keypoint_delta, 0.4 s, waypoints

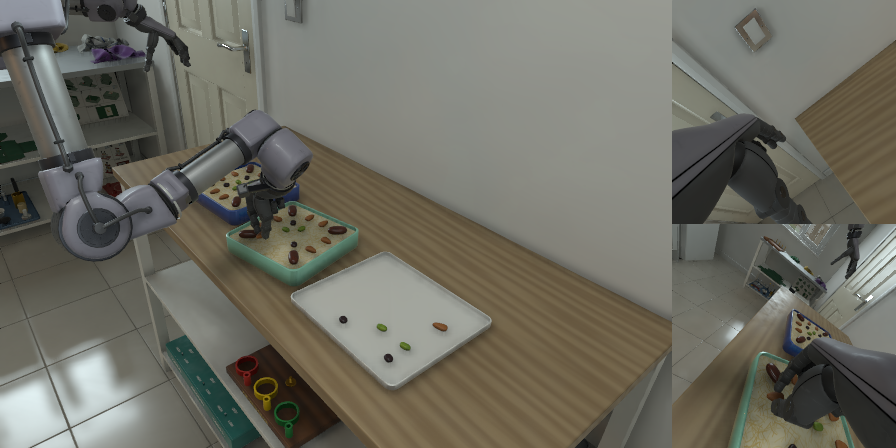R -145 543 890, 1 100 0, -51 0 86, 1, tips 15 34 124, 21 57 126, 5 43 71, -11 40 63, -27 37 57. L -486 363 1508, 0 100 0, -80 0 -60, 96, tips 15 12 123, 26 -105 124, 5 -106 125, -16 -106 122, -40 -102 103. Base. Camera 613, 0 51 86, 100 -1 0

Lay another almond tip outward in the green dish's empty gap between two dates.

R502509500496500504500499496t500502500i500497499m500500500r500500500l500500501 L501500500499500499499500499 B500500500
